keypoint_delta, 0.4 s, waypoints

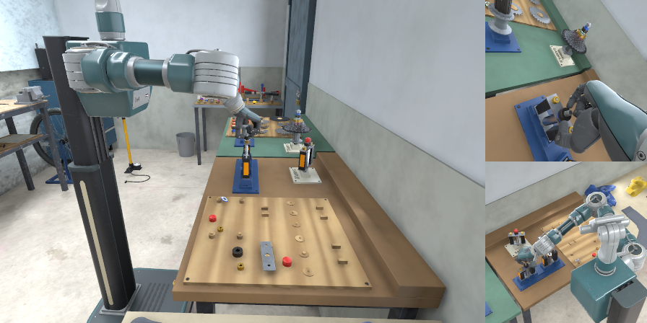R 20 326 1018, 0 100 -2, 83 1 55, 14, tips 17 26 106, 17 67 108, 6 43 74, -10 40 66, -21 39 60. Base. Camera 440, 0 38 92, 100 -1 0

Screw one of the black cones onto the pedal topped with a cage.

R501500499515500487485499522t500501500i500500500m500499500r500500500l500500500 B500500500
